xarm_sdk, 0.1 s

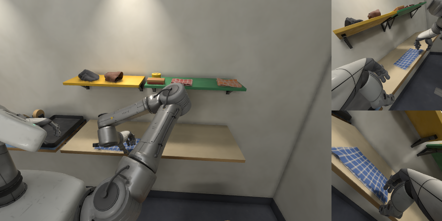R 552 -127 38, 23 -24 -94, 97 -1 24, 42, tips 14 21 134, 25 80 135, 7 80 135, -12 80 132. L 495 246 122, 6 -26 -96, -89 43 -18, 41, tips 14 -22 134, 25 -80 135, 7 -80 135, -11 -80 131. Base. Camera -194 -364 622, 91 4 -42, 5 -100 2
right.set_servo_cartesian([551.9, -126.8, 38.1, 165.7, 13.5, 85.8])
right.set_gripper_position(347)
right.move_thumb(13.8, 21.4, 134.3)
right.move_index(25.0, 79.9, 135.2)
right.move_middle(6.7, 80.0, 135.5)
right.move_ring(-11.8, 79.8, 131.7)
left.set_servo_cartesian([494.7, 245.8, 121.6, -169.6, -11.9, -118.1])
left.set_gripper_position(340)
left.move_thumb(13.9, -22.1, 133.8)
left.move_index(24.8, -79.8, 135.2)
left.move_middle(6.7, -79.7, 135.0)
left.move_ring(-11.4, -79.9, 131.1)
base.move(0.0, 0.0, 0.0)

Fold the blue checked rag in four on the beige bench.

right.set_servo_cartesian([549.5, -126.5, 38.3, 166.5, 13.9, 85.9])
right.set_gripper_position(346)
right.move_thumb(13.9, 21.5, 134.4)
right.move_index(24.5, 80.4, 135.6)
right.move_middle(6.9, 80.3, 135.1)
right.move_ring(-11.7, 79.2, 131.5)
left.set_servo_cartesian([494.7, 246.0, 121.5, -169.6, -11.9, -118.1])
left.set_gripper_position(343)
left.move_thumb(13.6, -22.2, 133.8)
left.move_index(25.0, -80.3, 135.2)
base.move(-0.1, 0.0, 0.0)
